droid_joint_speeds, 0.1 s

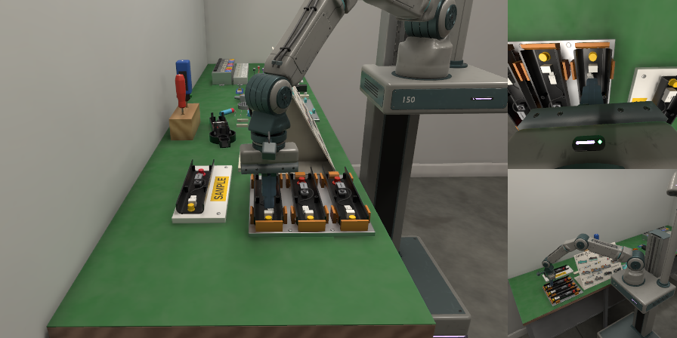R joints 45 69 2 63 -1 48 -48, 530 -459 39, 1 0 -100, 7 -100 0, 0. Torso joints 611. Base. Camera 1287 -482 446, -91 -1 -40, 0 100 -1

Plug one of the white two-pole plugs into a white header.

[-0.01, -0.08, -0.01, 0.04, -0.01, 0.07, 0.01, 1.00, 0.000, 0.000, 0.000, 0.00]
